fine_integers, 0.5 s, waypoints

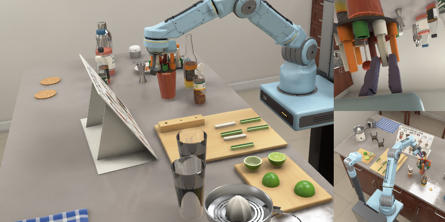R 652 -40 220, -10 -82 -57, 99 -12 0, 17. Base. Camera 930 1490 714, -18 -89 -43, -97 23 -8
65210,-3960,21957,17488,15560,-9221,1722,0,0,0

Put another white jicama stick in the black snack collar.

63635,944,23802,16849,19403,-8870,1722,1,-12,0
